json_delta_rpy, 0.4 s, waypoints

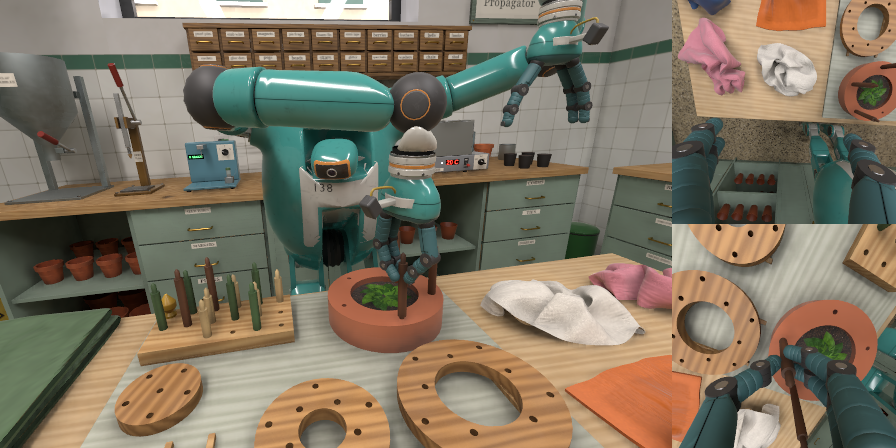R 492 22 945, -7 -1 -100, -88 -47 7, 3, tips 0 -11 145, 12 8 147, -12 11 148. L 370 337 1157, 0 0 -100, 0 -100 0, 126, tips 0 75 145, 12 -74 147, -12 -74 147. Base. Camera 900 -151 1160, -94 17 -30, 19 98 -4

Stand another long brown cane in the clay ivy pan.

{"right": {"position": {"x": 0.2, "y": -0.1, "z": -5.9}, "grip": 0.05, "thumb": {"thumb_x": 0.0, "thumb_y": -2.0, "thumb_z": 0.0}, "index": {"index_x": 0.0, "index_y": 2.1, "index_z": 0.0}, "middle": {"middle_x": 0.0, "middle_y": 2.1, "middle_z": 0.0}}, "left": {"position": {"x": 0.1, "y": 0.1, "z": -0.1}}, "base": {"forward": -0.1, "left": 0.0, "turn_left": 0.0}}
